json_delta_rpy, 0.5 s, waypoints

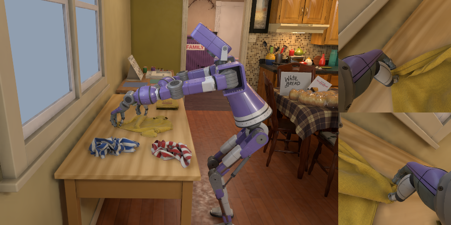R 641 -77 820, 4 -1 -100, 95 -30 5, 36, tips 15 22 125, 21 73 126, 4 73 125, -13 73 121. L 748 153 818, -3 1 -100, -95 32 3, 8, tips 16 -38 122, 21 -59 124, 4 -62 124, -13 -60 122. Base. Camera 272 1832 1450, 8 -95 -30, -100 -10 2

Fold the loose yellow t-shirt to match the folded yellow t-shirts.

{"right": {"position": {"x": 0.2, "y": -0.5, "z": -6.0}, "rotation": {"roll": 0.0, "pitch": -0.1, "yaw": 0.0}, "grip": 0.29, "thumb": {"thumb_x": 0.1, "thumb_y": 7.0, "thumb_z": -1.2}, "index": {"index_x": 0.0, "index_y": -4.0, "index_z": -1.0}, "middle": {"middle_x": 0.0, "middle_y": -2.0, "middle_z": -1.0}, "ring": {"ring_x": 0.0, "ring_y": -7.0, "ring_z": 0.0}}, "left": {"position": {"x": 0.1, "y": 0.3, "z": 0.0}, "grip": 0.15, "thumb": {"thumb_x": -1.0, "thumb_y": 5.6, "thumb_z": 2.3}, "index": {"index_x": 0.0, "index_y": -2.3, "index_z": 0.9}, "middle": {"middle_x": -0.1, "middle_y": 1.3, "middle_z": 0.2}, "ring": {"ring_x": 0.0, "ring_y": 3.0, "ring_z": 0.0}}}
